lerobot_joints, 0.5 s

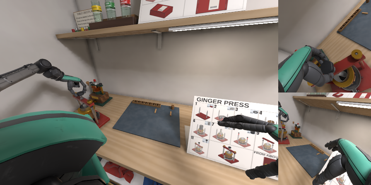R joints 65 65 -61 131 106 -29 -3, 374 2 272, -4 64 -77, 49 68 54, 96, tips 15 -12 123, 21 106 124, 4 106 125, -13 107 122, -28 104 102. L joints 84 130 -75 82 118 -67 -38, 179 730 252, 1 0 -100, -98 -21 -1, 36, tips 22 -21 124, 23 -73 125, 5 -71 125, -10 -42 56, -22 -42 51. Torso joints 294. Base. Head 46 26. Camera 98 67 527, 59 64 -48, 71 -70 -5
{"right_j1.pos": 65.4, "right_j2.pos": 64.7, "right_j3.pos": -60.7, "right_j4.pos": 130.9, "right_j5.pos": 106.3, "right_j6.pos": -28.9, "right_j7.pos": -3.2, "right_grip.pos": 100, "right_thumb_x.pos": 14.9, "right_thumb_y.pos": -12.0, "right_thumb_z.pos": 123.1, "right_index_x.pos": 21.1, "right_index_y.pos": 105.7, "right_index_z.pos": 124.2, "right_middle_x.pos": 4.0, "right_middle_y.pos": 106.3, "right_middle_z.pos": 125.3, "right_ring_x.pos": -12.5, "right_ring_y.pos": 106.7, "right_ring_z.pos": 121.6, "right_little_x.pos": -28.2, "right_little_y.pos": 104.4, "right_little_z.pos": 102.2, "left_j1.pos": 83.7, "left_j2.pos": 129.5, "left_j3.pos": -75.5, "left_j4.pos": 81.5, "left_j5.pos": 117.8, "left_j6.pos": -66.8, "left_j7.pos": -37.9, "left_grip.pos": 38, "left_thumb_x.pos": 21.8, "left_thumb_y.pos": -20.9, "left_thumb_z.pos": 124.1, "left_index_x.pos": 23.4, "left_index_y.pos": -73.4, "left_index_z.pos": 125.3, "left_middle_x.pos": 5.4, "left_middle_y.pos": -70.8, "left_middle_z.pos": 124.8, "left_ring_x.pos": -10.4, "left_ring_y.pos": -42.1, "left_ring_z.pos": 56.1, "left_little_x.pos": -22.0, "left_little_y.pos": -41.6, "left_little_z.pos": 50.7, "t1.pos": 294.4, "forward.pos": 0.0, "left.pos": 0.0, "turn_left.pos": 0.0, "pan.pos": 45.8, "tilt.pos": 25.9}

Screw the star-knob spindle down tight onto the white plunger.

{"right_j1.pos": 65.4, "right_j2.pos": 64.7, "right_j3.pos": -60.6, "right_j4.pos": 130.8, "right_j5.pos": 106.4, "right_j6.pos": -28.9, "right_j7.pos": -3.3, "right_grip.pos": 100, "right_thumb_x.pos": 14.9, "right_thumb_y.pos": -12.0, "right_thumb_z.pos": 123.1, "right_index_x.pos": 21.1, "right_index_y.pos": 105.6, "right_index_z.pos": 124.2, "right_middle_x.pos": 3.9, "right_middle_y.pos": 106.3, "right_middle_z.pos": 125.3, "right_ring_x.pos": -12.6, "right_ring_y.pos": 106.7, "right_ring_z.pos": 121.6, "right_little_x.pos": -28.2, "right_little_y.pos": 104.3, "right_little_z.pos": 102.2, "left_j1.pos": 83.7, "left_j2.pos": 129.5, "left_j3.pos": -75.5, "left_j4.pos": 81.7, "left_j5.pos": 117.9, "left_j6.pos": -67.1, "left_j7.pos": -38.3, "left_grip.pos": 40, "left_thumb_x.pos": 21.9, "left_thumb_y.pos": -19.3, "left_thumb_z.pos": 124.1, "left_index_x.pos": 23.6, "left_index_y.pos": -74.6, "left_index_z.pos": 125.3, "left_middle_x.pos": 5.2, "left_middle_y.pos": -72.7, "left_middle_z.pos": 125.0, "left_ring_x.pos": -10.7, "left_ring_y.pos": -42.4, "left_ring_z.pos": 55.8, "left_little_x.pos": -21.5, "left_little_y.pos": -41.2, "left_little_z.pos": 51.4, "t1.pos": 294.4, "forward.pos": 0.1, "left.pos": -0.1, "turn_left.pos": 0.0, "pan.pos": 45.6, "tilt.pos": 25.8}
